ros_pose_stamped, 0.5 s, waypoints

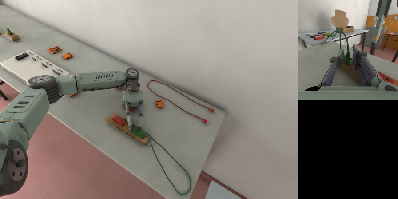R 577 -155 59, -84 -54 -8, -54 84 0, 26. Base. Camera 251 -326 627, 61 23 -75, 43 -90 7
pose: {position: {x: 0.5768, y: -0.1548, z: 0.0589}, orientation: {x: 0.206, y: -0.704, z: 0.193, w: 0.651}}
gripper: {position: 0.0260}
base: {forward: 0.0000, left: 0.0000, turn_left: 0.000}

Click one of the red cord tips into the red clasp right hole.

pose: {position: {x: 0.5902, y: -0.1468, z: 0.0913}, orientation: {x: 0.229, y: -0.787, z: 0.163, w: 0.549}}
gripper: {position: 0.0340}
base: {forward: -0.0006, left: 0.0000, turn_left: 0.000}
